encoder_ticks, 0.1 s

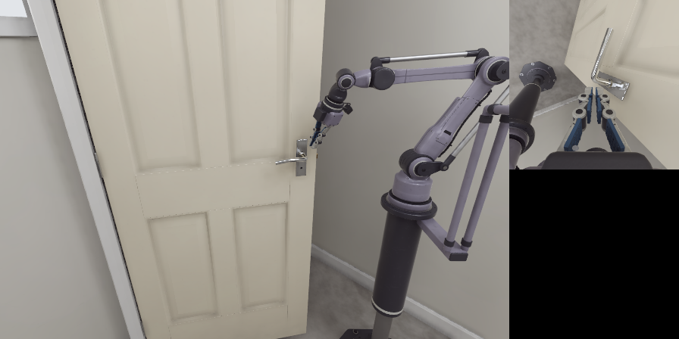R joints 3 -27 93 -18 73 -33, 312 -87 1089, 28 -31 -91, 48 -77 41, 5. Camera 467 841 1382, 6 -92 -39, -100 -5 -3
2085,1741,3102,1845,2877,1668,5

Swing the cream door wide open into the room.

2257,1686,3018,1974,2874,1479,0
